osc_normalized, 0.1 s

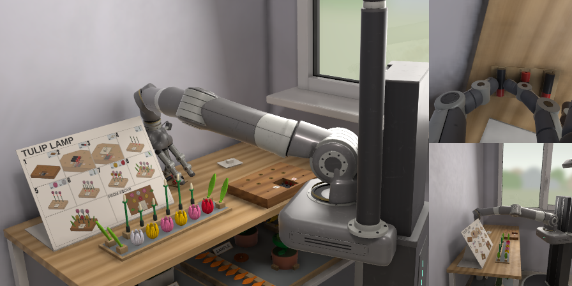R 763 -240 830, 4 -13 -99, -100 8 -5, 7, tips 0 -16 176, 30 117 163, 0 15 177, -30 117 164. Base. Camera -342 1381 1608, 45 -83 -33, -89 -46 -6

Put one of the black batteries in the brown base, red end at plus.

[-0.035, -0.003, 0.047, 0.003, 0.015, 0.070, 1.00, 0.000, 0.000, 0.000, 0.000, 0.000, 0.000, 0.000, 0.000, 0.000, 0.000, 0.000, 0.000, 0.000, 0.000, 0.000]
